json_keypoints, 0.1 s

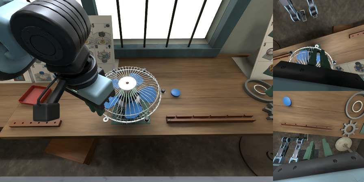R 414 -387 996, -1 0 -100, 33 -94 0, 27. L 367 104 975, 0 0 -100, 48 88 0, 13. Base. Head 0 52. Camera 203 0 1262, 62 0 -79, 0 -100 0
{"right": {"points": [414.2, -386.5, 1115.9, 406.0, -364.7, 995.9, 421.3, -408.6, 995.8]}, "left": {"points": [366.9, 103.9, 1094.6, 374.8, 118.0, 974.6, 358.9, 89.4, 974.6]}, "base": [0.0, 0.0, 0.000], "head": [0.000, 0.908]}

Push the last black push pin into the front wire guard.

{"right": {"points": [414.3, -386.2, 1116.0, 406.1, -364.3, 996.0, 421.4, -408.3, 996.0]}, "left": {"points": [365.9, 97.9, 1077.6, 370.9, 106.3, 957.6, 360.8, 89.1, 957.6]}}
